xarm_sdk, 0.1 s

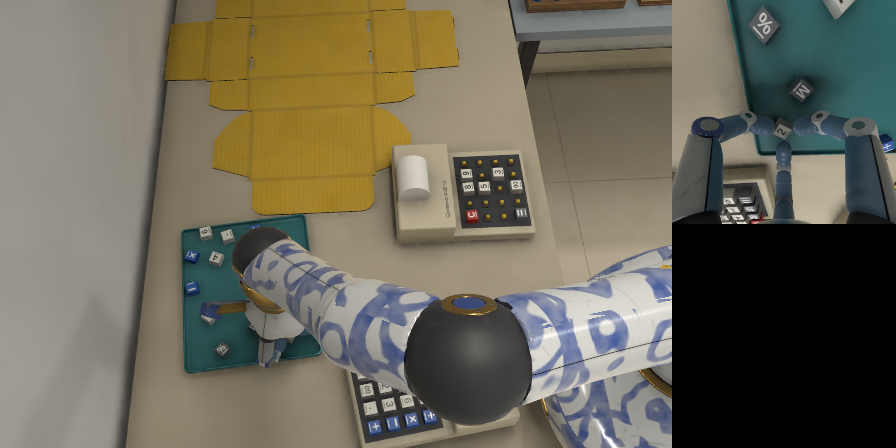R 551 -94 14, 0 0 -100, -45 -89 0, 25, tips 0 -21 132, 18 10 133, -18 10 133. Base. Camera 453 251 974, 2 -48 -88, -100 4 -4
arm.set_servo_cartesian([550.9, -93.8, 14.3, 179.9, -0.1, -26.6])
arm.set_gripper_position(151)
arm.move_thumb(0.0, -20.6, 132.4)
arm.move_index(17.8, 10.3, 132.7)
arm.move_middle(-18.1, 10.2, 132.8)
base.move(0.0, 0.0, 0.0)

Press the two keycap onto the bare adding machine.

arm.set_servo_cartesian([550.7, -92.8, 10.1, 180.0, -0.2, -26.6])
arm.set_gripper_position(150)
arm.move_thumb(0.0, -20.3, 133.1)
arm.move_index(17.5, 10.7, 132.7)
arm.move_middle(-18.2, 10.2, 132.7)
base.move(-0.1, 0.0, 0.0)
